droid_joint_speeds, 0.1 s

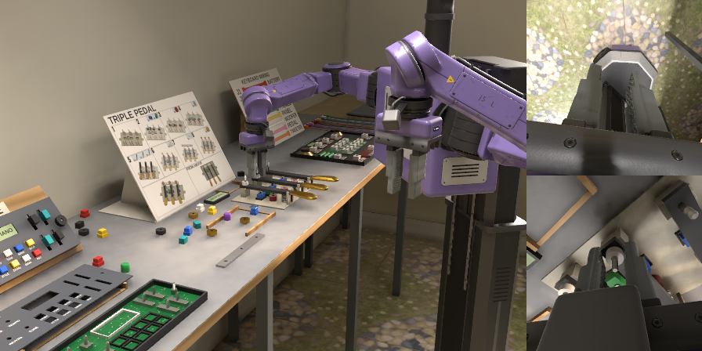R joints 94 87 79 121 55 101 -110, 404 -374 53, 0 -1 -100, -92 -38 0, 23. L joints 101 103 111 123 2 -164 -43, 309 441 264, 0 0 -100, 61 -79 0, 27. Torso joints 689. Base. Camera 736 1379 597, -19 -94 -30, -98 20 0

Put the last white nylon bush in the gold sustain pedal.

[0.17, 0.17, 0.09, -0.01, -0.02, 0.31, -0.34, 0.66, -0.01, -0.01, 0.01, 0.00, 0.01, 0.00, 0.01, 0.71, 0.000, 0.000, 0.000, 0.00]
